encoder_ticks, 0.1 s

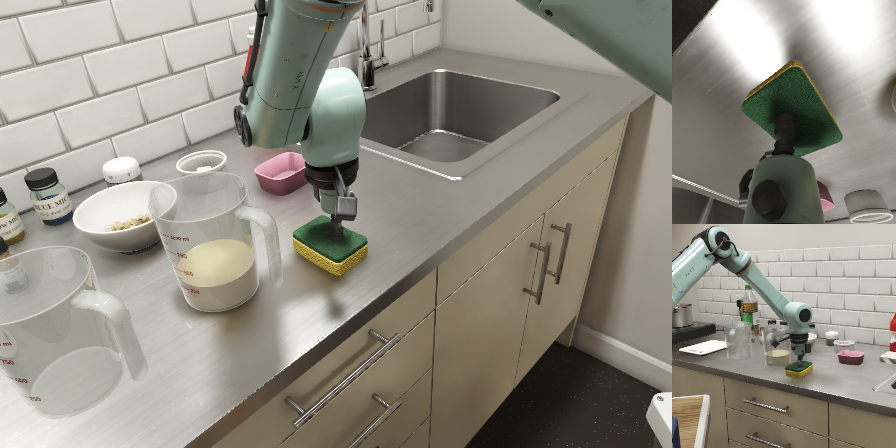R joints 33 54 -20 86 24 44 3, 638 -540 25, 0 0 -100, 91 41 0, 40. Camera 606 55 443, 5 -83 -55, -100 -1 -7
2423,2664,1818,3026,2322,2549,2082,40

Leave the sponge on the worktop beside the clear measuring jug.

2413,2640,1814,3068,2325,2535,2075,40
